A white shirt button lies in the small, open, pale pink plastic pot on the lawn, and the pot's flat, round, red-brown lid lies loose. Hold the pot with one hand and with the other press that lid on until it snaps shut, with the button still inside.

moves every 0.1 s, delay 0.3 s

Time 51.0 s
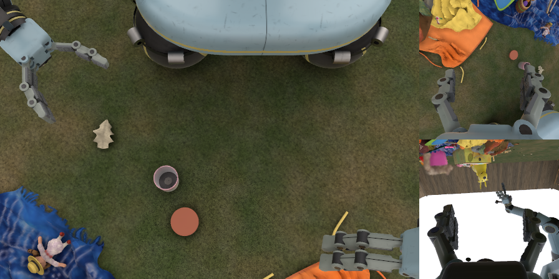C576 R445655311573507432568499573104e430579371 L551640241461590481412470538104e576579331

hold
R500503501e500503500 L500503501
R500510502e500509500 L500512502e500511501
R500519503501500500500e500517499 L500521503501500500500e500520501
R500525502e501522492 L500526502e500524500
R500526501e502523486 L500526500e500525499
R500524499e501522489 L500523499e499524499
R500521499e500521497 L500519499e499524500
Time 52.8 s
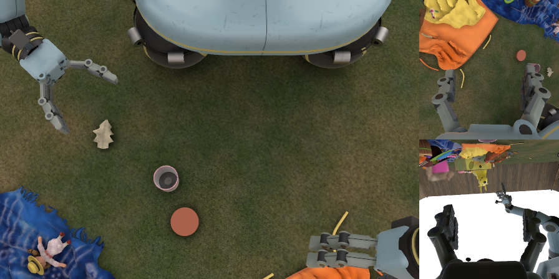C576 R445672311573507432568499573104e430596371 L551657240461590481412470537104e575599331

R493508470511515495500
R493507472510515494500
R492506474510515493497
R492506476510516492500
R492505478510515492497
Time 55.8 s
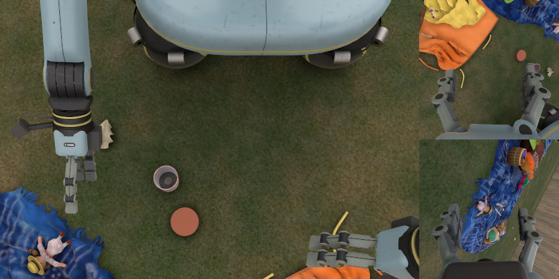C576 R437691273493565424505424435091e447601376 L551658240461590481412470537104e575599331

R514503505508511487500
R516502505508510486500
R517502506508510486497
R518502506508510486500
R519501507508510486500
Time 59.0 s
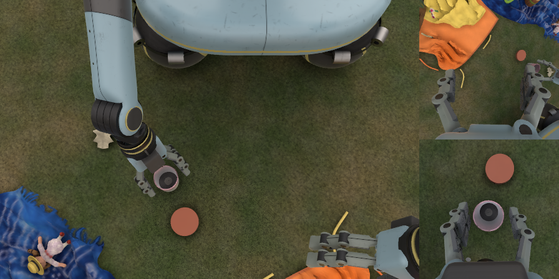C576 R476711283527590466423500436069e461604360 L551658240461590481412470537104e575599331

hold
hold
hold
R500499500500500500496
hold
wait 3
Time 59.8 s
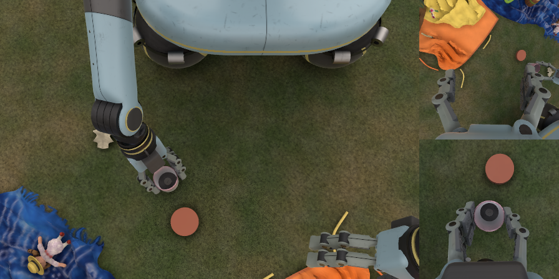C576 R476711283527590466423500436048e461604360 L551658240461590481412470537104e575599331

hold
R503487497500500499500 L492503506497507503497
R506473494500501498500 L484507512494514507495
R510464489500503496500 L481509515492516509500
R514461485501505494500 L481508514492515509500
R518459479502507492500 L481508515491515509500
R522460477502509490500 L482507515490515509500
R526463473503510488500 L483506515489514509494
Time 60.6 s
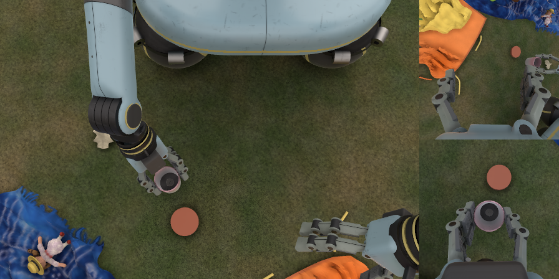C576 R479702281529589466422502438048e462604365 L545660244451585482422467553104e576600334

R527466472503510488500 L483505514488512509492
R527468472503510488500 L483504514487512510500
R527472474504509488500 L484504513487511510497
R525475475504508489500 L486504513486510509500
R522480480503506490500 L486504513484509508500
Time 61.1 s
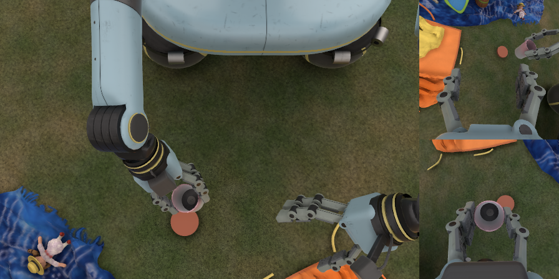C576 R491682268539585465415520452048e467604362 L536664252434573482444469577091e576602339

R513488489501503494500 L486503512483507508500
R504495496500501498500 L487503511483505508495
R500499500 L488505511482504507500
L487506509482503506497
L482510506483502504500
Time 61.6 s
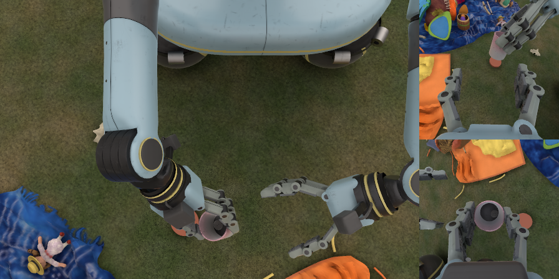C576 R502670257549579464414537465048e472604354 L527666259420556477463486592088e576603345

L479511502486500503500
L486507500491500501500
L495502500
hold
hold
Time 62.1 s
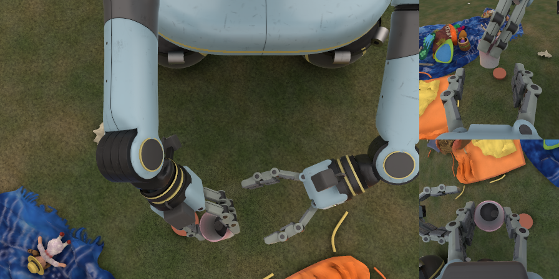C576 R502670257549579464414537465048e472604354 L520670262414540467468509594080e574603347

L490503496500500500497
L480506493500500500495
L475507490
L477507491
L480507492
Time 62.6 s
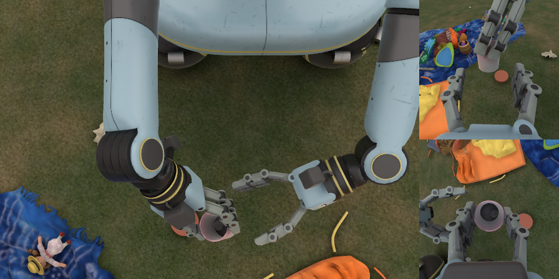C576 R502670257549579464414537465048e472604354 L515673261414538465468514594078e572602345

L483506494501500500495
L487505495
L492504496500500500500
L496502498
L498500500
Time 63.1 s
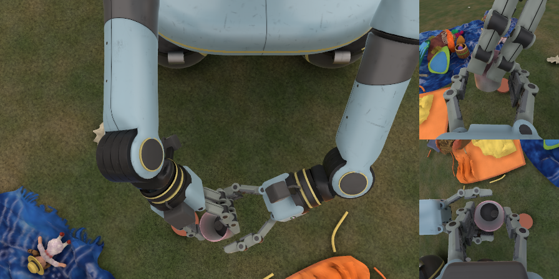C576 R502670257549579464414537465048e472604354 L504676257414537465468513594070e567598332

hold
L500500500500500500466
hold
hold
hold
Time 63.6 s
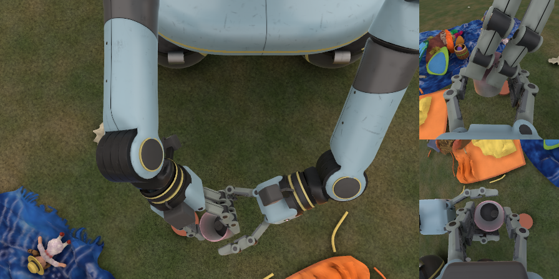C576 R502670257549579464414537465048e472604354 L502677256414537465468514594070e566596327

hold
hold
hold
hold
R500500500500500500524 L500499501
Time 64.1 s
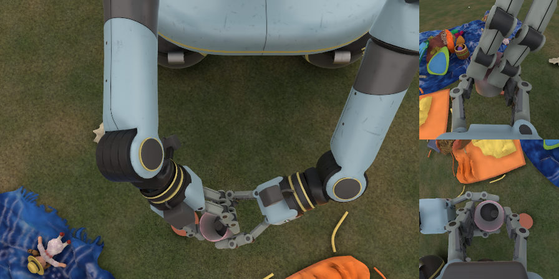C576 R502670257549579464414537465048e472604354 L502677256414537465468514594045e566596327

hold
hold
R500499500
hold
hold
R496494503
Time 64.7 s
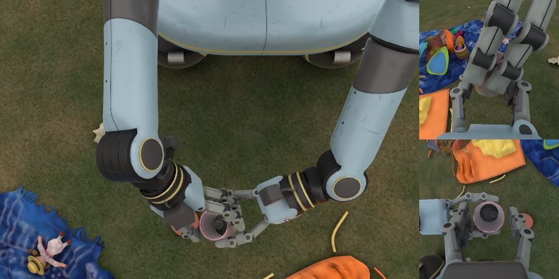C576 R502670257549579464414537465072e472604354 L502677256414537465468514594045e566597327

R489483508
R482479512500501501500
R476483512500503504500
R473501510500505508500
R473525506500508512500
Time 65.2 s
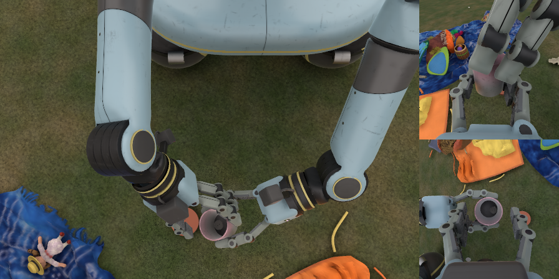C576 R500667259549579464414537465073e471604357 L502677256414537465468514594045e566596327

R475543503500508515500
R479549504499507517500
R482552504498505517484
R489558504499502515500
R495550499498501511473
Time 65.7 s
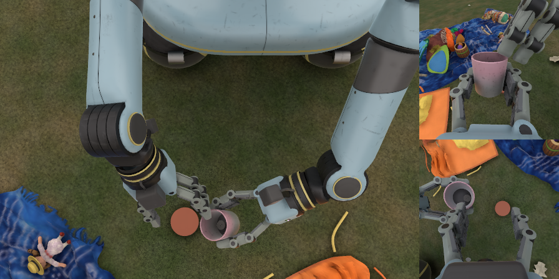C576 R486674262530586459405520475074e468604363 L503678256415539465468515594047e566597327

R498544498498500507500
R500532497499500504500
R500515498
R500502500500500501500
R500499501
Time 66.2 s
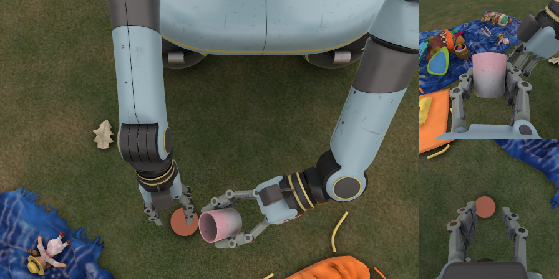C576 R482701263512589455403501477045e471604355 L502677256414537465468514594046e566597328

hold
R500506498500500500475
R500517497
R500523496
R500522496
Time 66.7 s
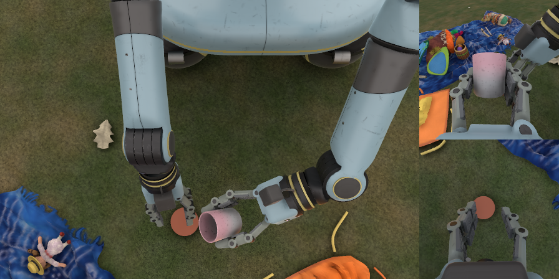C576 R482703263510589455403500477045e471604352 L502677256414537465468514594046e566596327

R500519496
R500515497
R500511498
R500509499
R499507503
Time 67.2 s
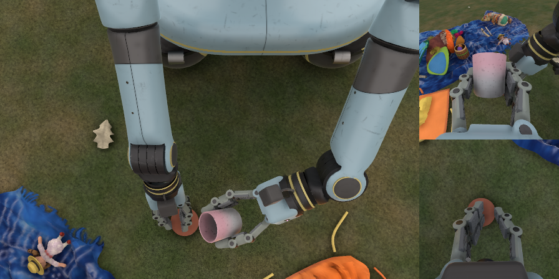C576 R482714261510589455403500477020e470602338 L502677256414537465468514594046e566596327

R496505508
R494504515
R494504520
R495504520
R496503519
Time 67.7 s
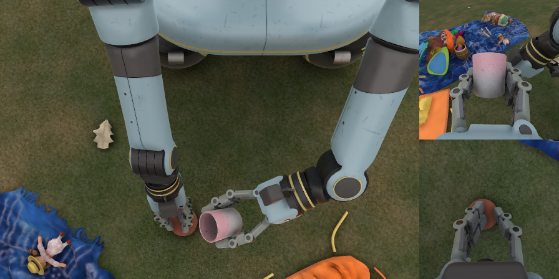C576 R482716261511589455403501477018e470599330 L502677256414537465468514594046e566596327

R497499515
R498493509
R502490502501500501540
R508492497502500501540
R511496496503500501540
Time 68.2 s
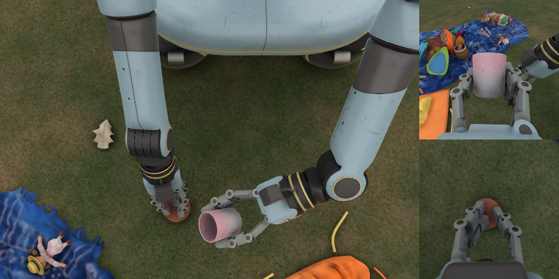C576 R480716269511589455403500477016e469603343 L502677256414537465468514594046e566597327

R511498496503500501540
R508498497502500500537
R504499499501500500500
hold
hold
